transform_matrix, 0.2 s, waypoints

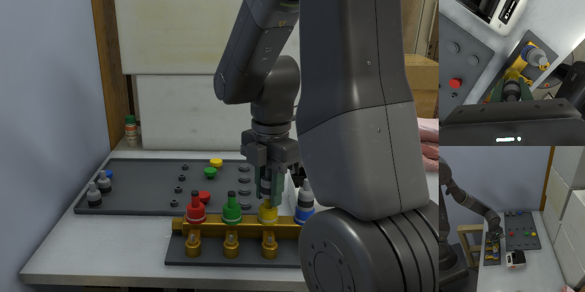R 396 -48 850, -1 0 -100, -95 -33 1, 29. Base. Camera -186 249 1228, 87 -30 -39, -33 -94 -1
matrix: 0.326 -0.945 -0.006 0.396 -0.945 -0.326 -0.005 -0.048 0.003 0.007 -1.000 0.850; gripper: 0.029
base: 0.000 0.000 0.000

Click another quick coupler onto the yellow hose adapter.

matrix: 0.320 -0.948 -0.003 0.396 -0.948 -0.320 -0.004 -0.048 0.003 0.004 -1.000 0.875; gripper: 0.001
